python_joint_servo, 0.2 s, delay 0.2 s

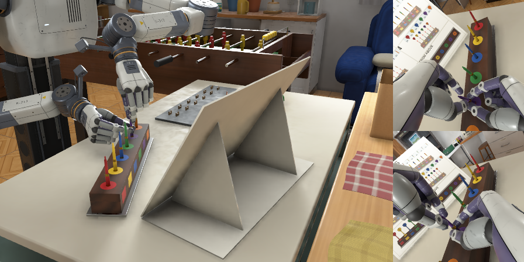R joints -13 17 -42 122 -60 -52 145, 452 -54 73, 77 58 -27, 60 -80 0, 0, tips 14 37 125, 16 56 125, 6 45 64, -10 42 57, -22 41 53. L joints 75 21 -92 117 39 -79 76, 458 -50 109, 0 -1 -100, -92 40 0, 3, tips 15 -34 125, 16 -60 125, 7 -44 74, -10 -40 66, -21 -39 60. Torso joints 656. Base. Camera 1149 -628 448, -58 71 -40, 77 63 0
right.servo_j([-0.225, 0.293, -0.730, 2.124, -1.050, -0.899, 2.531])
right.gripper.move(0.000)
right.move_thumb(0.014, 0.037, 0.125)
right.move_index(0.016, 0.056, 0.125)
right.move_middle(0.006, 0.045, 0.064)
right.move_ring(-0.010, 0.042, 0.057)
right.move_little(-0.022, 0.041, 0.053)
left.servo_j([1.311, 0.364, -1.610, 2.034, 0.672, -1.375, 1.334])
left.gripper.move(0.003)
left.move_thumb(0.015, -0.034, 0.125)
left.move_index(0.016, -0.060, 0.125)
left.move_middle(0.007, -0.044, 0.074)
left.move_ring(-0.010, -0.040, 0.066)
left.move_little(-0.021, -0.039, 0.060)
torso.move(0.656)
base.move(0.000, 0.000, 0.000)

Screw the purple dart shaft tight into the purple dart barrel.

right.servo_j([-0.225, 0.294, -0.730, 2.125, -1.049, -0.899, 2.531])
right.move_thumb(0.015, 0.045, 0.123)
right.move_index(0.017, 0.048, 0.123)
right.move_ring(-0.011, 0.041, 0.058)
right.move_little(-0.021, 0.041, 0.053)
left.servo_j([1.301, 0.090, -1.611, 1.848, 0.747, -1.949, 2.106])
left.gripper.move(0.004)
left.move_thumb(0.015, -0.033, 0.125)
left.move_index(0.015, -0.060, 0.126)
left.move_middle(0.007, -0.044, 0.073)
